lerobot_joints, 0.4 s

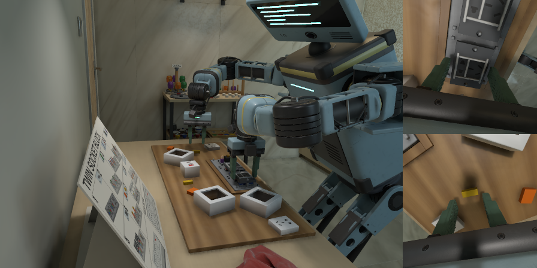R joints 124 49 -108 109 -91 76 -21, 485 -244 66, 0 0 -100, 99 -17 0, 43. L joints 113 30 -98 123 80 -83 10, 378 85 53, 0 0 -100, -99 -10 0, 65. Torso joints 385. Base. Camera 685 1006 460, -17 -95 -28, -99 16 3
{"right_j1.pos": 124.2, "right_j2.pos": 48.9, "right_j3.pos": -108.0, "right_j4.pos": 109.0, "right_j5.pos": -91.1, "right_j6.pos": 76.0, "right_j7.pos": -20.8, "right_grip.pos": 39, "left_j1.pos": 113.1, "left_j2.pos": 29.6, "left_j3.pos": -98.4, "left_j4.pos": 122.9, "left_j5.pos": 79.7, "left_j6.pos": -83.5, "left_j7.pos": 10.0, "left_grip.pos": 59, "t1.pos": 384.9, "forward.pos": 0.0, "left.pos": 0.0, "turn_left.pos": 0.0}

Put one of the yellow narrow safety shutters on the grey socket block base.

{"right_j1.pos": 124.2, "right_j2.pos": 48.9, "right_j3.pos": -108.0, "right_j4.pos": 108.9, "right_j5.pos": -91.1, "right_j6.pos": 75.9, "right_j7.pos": -20.9, "right_grip.pos": 39, "left_j1.pos": 115.2, "left_j2.pos": 28.6, "left_j3.pos": -95.2, "left_j4.pos": 116.2, "left_j5.pos": 84.5, "left_j6.pos": -85.2, "left_j7.pos": 4.5, "left_grip.pos": 59, "t1.pos": 384.9, "forward.pos": -0.2, "left.pos": -0.1, "turn_left.pos": 0.0}
